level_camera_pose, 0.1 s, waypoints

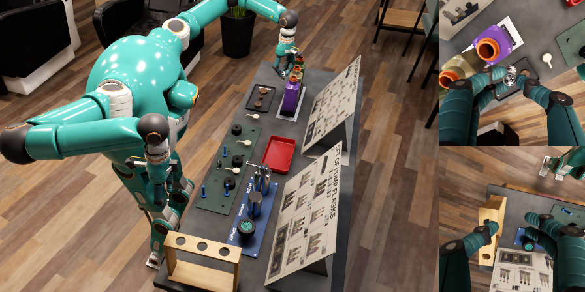R -147 774 629, 0 100 0, 5 0 100, 36, tips 0 -27 145, 12 26 147, -12 26 147. L 272 851 1367, 2 100 1, -82 2 -57, 10, tips 0 14 145, 12 -15 146, -12 -11 146. Base. Camera 1866, 0 69 73, 100 0 0
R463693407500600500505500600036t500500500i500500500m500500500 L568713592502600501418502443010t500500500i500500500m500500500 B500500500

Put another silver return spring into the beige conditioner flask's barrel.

R463693407500600500505500600037m500499500 L582702607501600502418502443000t500496499i500504499m500502499
